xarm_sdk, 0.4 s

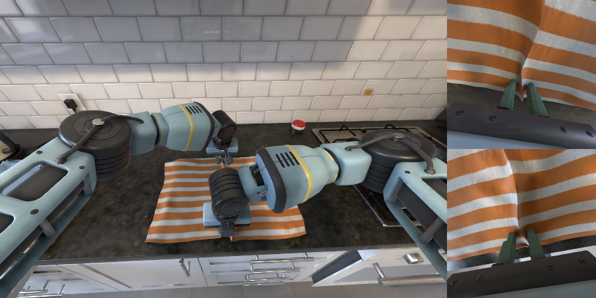R 341 -7 924, 6 1 -100, 5 -100 0, 23. L 611 6 925, 21 1 -98, -4 100 0, 22. Base. Head 0 42. Camera 142 0 1410, 74 0 -67, 0 -100 0
right.set_servo_cartesian([340.8, -6.9, 924.1, -179.9, -3.6, 2.6])
right.set_gripper_position(178)
left.set_servo_cartesian([610.6, 6.2, 925.1, -179.8, 12.3, -177.9])
left.set_gripper_position(174)
base.move(0.0, 0.0, 0.0)
head.move(0.0, 41.9)

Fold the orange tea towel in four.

right.set_servo_cartesian([341.8, -7.9, 922.1, -179.9, -3.6, 2.7])
right.set_gripper_position(140)
left.set_servo_cartesian([610.8, 6.3, 922.1, -179.9, 12.3, -177.9])
left.set_gripper_position(143)
